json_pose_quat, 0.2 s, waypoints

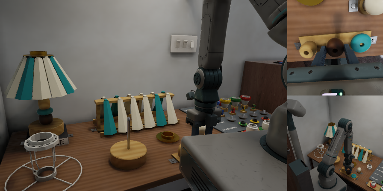R 355 58 827, 0 -1 -100, 23 -97 1, 44. Base. Camera -206 389 1157, 94 -21 -26, -21 -98 2
{"arm": {"position": [0.355, 0.058, 0.827], "rotation": [0.003, 0.993, 0.117, 0.000], "gripper": 0.044}, "base": [0.000, 0.000, 0.000]}

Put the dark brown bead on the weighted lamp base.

{"arm": {"position": [0.355, 0.058, 0.837], "gripper": 0.041}}
